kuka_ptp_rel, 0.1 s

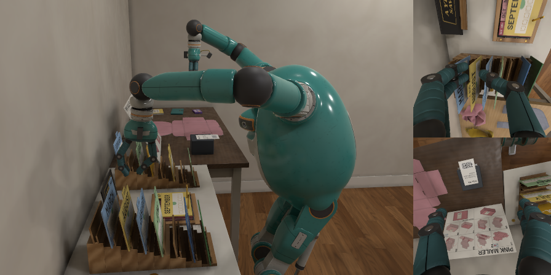R joints 107 95 -58 109 116 -110 -45, 386 -343 367, 1 0 -100, 0 100 0, 126, tips 0 -75 146, 12 74 147, -12 74 147. L joints 103 90 -84 99 -80 80 -142, 498 391 208, 10 2 -100, -99 -13 -10, 18, tips 0 3 142, 12 -32 147, -12 -33 147. Torso joints 451. Base. Camera 285 1313 576, 2 -96 -28, -100 -3 1

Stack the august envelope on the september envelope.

R: PTP_REL {A1 -0.03, A2 -0.01, A3 -0.01, A4 -0.05, A5 -0.03, A6 0.01, A7 -0.05}
L: PTP_REL {A1 -1.40, A2 2.37, A3 0.21, A4 0.60, A5 -1.82, A6 -3.58, A7 -1.33}
L: GRIP(17.7)
